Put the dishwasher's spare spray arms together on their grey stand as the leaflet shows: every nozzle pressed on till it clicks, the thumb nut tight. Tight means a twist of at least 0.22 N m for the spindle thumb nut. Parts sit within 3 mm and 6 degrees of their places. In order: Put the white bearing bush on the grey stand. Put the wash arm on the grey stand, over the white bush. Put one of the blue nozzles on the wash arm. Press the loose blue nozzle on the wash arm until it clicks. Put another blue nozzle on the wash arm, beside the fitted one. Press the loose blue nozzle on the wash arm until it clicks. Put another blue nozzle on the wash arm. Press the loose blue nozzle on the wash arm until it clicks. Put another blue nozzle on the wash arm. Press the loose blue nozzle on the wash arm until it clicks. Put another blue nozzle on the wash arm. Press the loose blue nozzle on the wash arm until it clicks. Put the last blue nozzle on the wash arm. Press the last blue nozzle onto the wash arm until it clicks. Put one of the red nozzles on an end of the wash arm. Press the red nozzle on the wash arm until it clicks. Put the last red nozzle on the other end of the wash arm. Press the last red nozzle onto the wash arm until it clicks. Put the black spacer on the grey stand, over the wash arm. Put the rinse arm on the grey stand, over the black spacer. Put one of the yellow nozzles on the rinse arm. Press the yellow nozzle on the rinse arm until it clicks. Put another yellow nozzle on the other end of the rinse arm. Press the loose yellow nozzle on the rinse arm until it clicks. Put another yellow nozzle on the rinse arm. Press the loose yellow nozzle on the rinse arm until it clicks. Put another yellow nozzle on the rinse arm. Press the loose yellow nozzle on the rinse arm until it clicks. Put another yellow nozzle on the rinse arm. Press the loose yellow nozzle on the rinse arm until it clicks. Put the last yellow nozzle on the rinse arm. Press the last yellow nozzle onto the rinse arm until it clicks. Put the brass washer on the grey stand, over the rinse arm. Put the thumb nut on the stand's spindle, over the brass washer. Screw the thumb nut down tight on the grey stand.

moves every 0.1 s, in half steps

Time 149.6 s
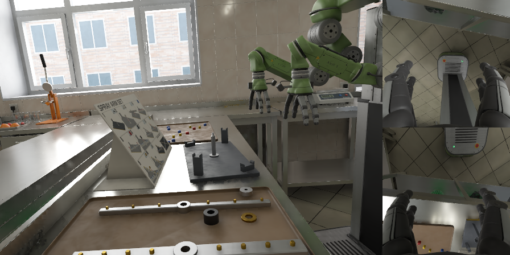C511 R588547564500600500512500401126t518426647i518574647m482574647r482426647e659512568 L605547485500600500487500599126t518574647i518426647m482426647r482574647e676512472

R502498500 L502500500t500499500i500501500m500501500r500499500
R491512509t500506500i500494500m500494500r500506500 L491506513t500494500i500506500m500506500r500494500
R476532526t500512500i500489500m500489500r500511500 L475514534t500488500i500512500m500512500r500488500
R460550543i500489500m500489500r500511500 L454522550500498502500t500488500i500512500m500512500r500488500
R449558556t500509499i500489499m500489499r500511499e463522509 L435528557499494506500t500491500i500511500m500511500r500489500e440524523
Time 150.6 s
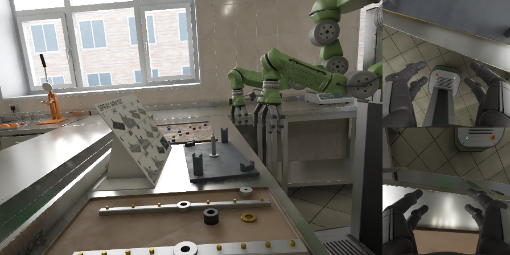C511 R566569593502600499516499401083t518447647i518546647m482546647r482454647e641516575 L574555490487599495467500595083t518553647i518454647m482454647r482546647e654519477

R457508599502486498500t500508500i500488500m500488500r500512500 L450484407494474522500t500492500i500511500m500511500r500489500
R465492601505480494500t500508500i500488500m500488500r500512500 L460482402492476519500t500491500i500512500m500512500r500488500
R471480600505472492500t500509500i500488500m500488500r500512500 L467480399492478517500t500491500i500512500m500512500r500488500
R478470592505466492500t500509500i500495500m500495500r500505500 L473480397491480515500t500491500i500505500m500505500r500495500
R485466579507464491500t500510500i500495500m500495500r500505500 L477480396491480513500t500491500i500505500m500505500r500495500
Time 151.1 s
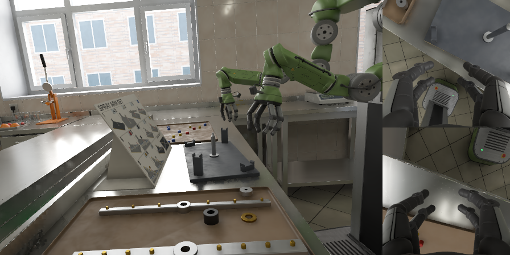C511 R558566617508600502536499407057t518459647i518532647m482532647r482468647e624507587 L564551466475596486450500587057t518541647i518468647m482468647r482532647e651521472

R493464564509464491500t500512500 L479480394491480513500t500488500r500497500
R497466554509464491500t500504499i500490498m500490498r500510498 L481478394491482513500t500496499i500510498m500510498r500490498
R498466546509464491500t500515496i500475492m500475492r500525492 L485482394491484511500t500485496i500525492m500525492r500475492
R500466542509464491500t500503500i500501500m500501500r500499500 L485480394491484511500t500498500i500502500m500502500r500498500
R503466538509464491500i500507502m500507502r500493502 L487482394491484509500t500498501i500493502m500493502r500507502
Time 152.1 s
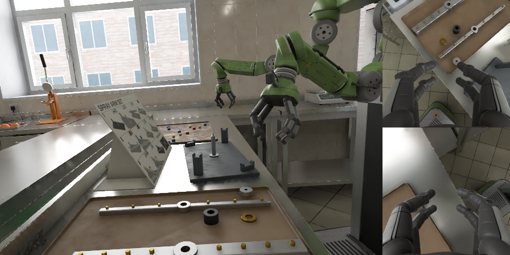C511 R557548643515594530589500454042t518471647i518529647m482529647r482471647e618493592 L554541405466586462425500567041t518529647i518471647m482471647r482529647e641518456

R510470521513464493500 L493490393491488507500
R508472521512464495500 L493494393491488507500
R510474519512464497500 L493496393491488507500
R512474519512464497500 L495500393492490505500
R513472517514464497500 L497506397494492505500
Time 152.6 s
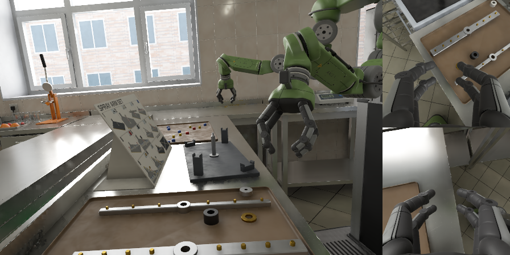C511 R559541649506590544599500487042t518471647i518529647m482529647r482471646e625494589 L551540376466582453419500559042t518529647i518471647m482471647r482529647e635514444

R513472515514466499500 L498514403494492505500
R515474513512464501500 L499520418
R517476512512464501500 L499524438496498504500
R519476510514464501500 L501518464
R522474506514464501500 L503508488
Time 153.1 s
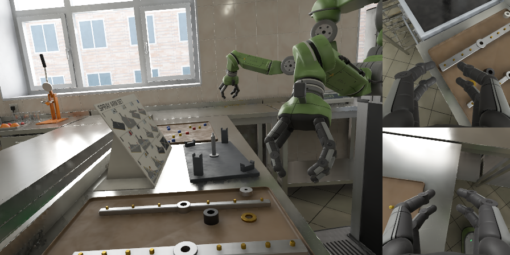C511 R563534652488583554598500522042t518471647i518529647m482529647r482471646e636497585 L550546358466580450417500556042t518529647i518471647m482471647r482529647e633512435

R526476500512468503500 L502500500
R531482491510472503500 L502498502
R525488488506482503500
hold
hold
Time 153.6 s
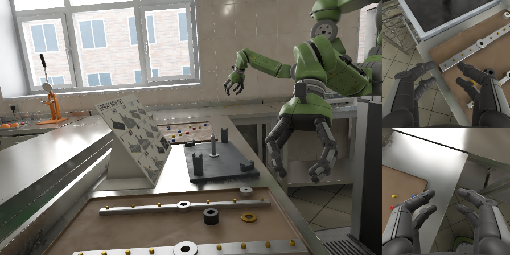C511 R567530650476579556592500538042t518471647i518529647m482529647r482471646e646505581 L551546358466579450417500556042t518529647i518471647m482471647r482529647e633512435

hold
hold
R504498500500500500500
R504498500
L506496501
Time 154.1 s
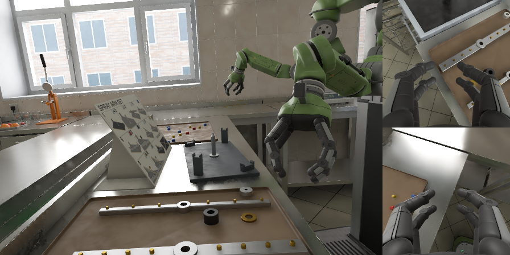C511 R567530650477580556592500538042t518471647i518529647m482529647r482471646e646505581 L550546359466579450417500556042t518529647i518471647m482471647r482529647e633512435

hold
hold
hold
R502504500 L502502502
R502516500e496522502 L502514502e496514500
R504532500e496540502 L502530500e496532500
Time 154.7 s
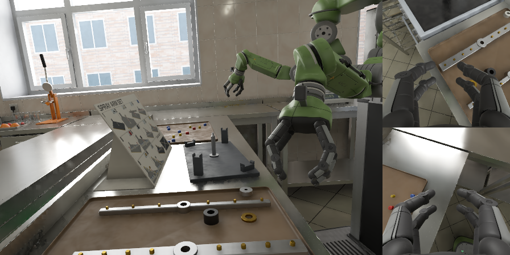C511 R567533650477580556592500538042t518471647i518529647m482529647r482471646e646507581 L551548359466579450417500556042t518529647i518471647m482471647r482529647e633513435

R502544502e498546502 L502546500e496544500
R502550502e498546500 L502548500e498546500
R502552500e500548500 L502550502e498546500
R502546500e498546500 L502544502e498544500
R502532500e496538502 L504532502e496538498
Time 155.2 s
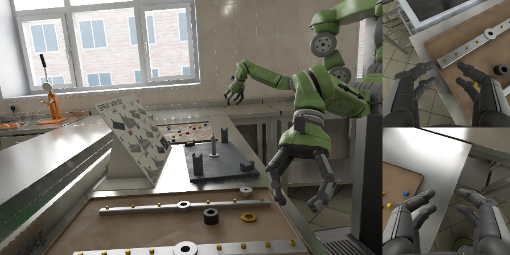C511 R567546650477580556592500538042t518471647i518529647m482529647r482471646e646520581 L551562359466579450417500556042t518529647i518471647m482471647r482529647e633526435

R502514500e496522502 L504514500e496522498
Le496506498
L502496500
hold
hold
hold
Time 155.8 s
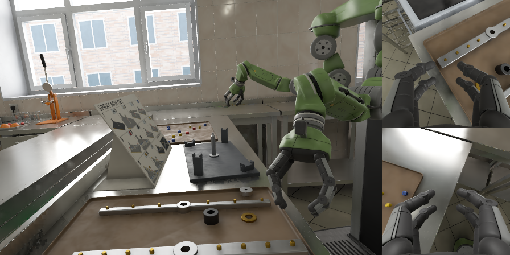C511 R567547650477580556592500538042t518471647i518529647m482529647r482471646e646523581 L551562359466579450417500556042t518529647i518471647m482471647r482529647e633529435

R502500502 B501503498
B504510494
B508519488
B512528482
B516536478
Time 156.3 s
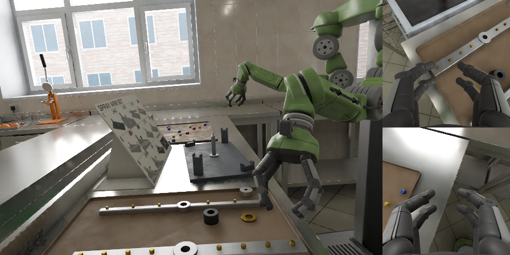C511 R570547646479580557594500534042t518471647i518529647m482529647r482471646e646523575 L541562356464579451420500559042t518529647i518471647m482471647r482529647e628529429

B519542474
B521548469
B523553466
B525557463
B527560462
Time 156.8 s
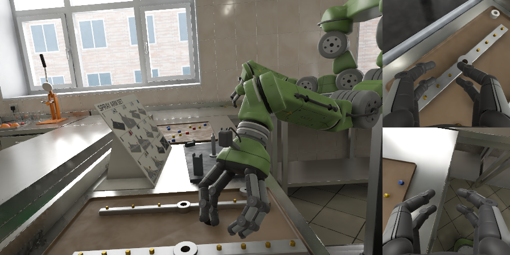C511 R577547631486580559598500522042t518471647i518529647m482529647r482471646e643523552 L511562347458579456428500569042t518529647i518471647m482471647r482529647e608529410

B528562460
B528563460
B528562461
B527560462
B526557463
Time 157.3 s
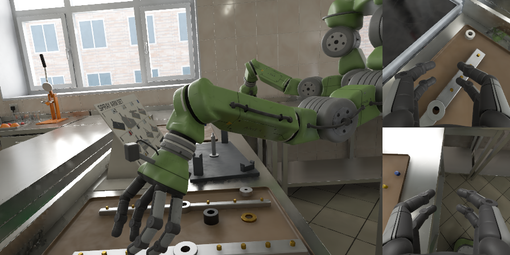C511 R581547612495579561600500508042t518471647i518529647m482529647r482471646e636523525 L475563340452580463439500579042t518529647i518471647m482471647r482529647e579529389

B524554465
B522549469
B519542473
B515535477
B511528482
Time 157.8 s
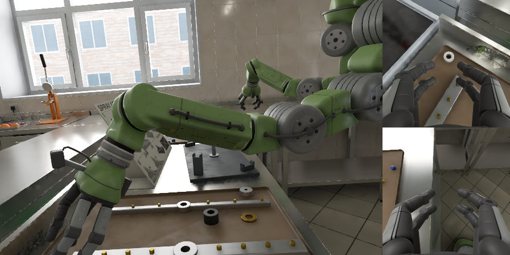C511 R583547599502579561600500497042t518471647i518529647m482529647r482471646e628523505 L448563340448580468447500585042t518529647i518471647m482471647r482529647e557529377

B508520487
B505511493
hold
hold
hold
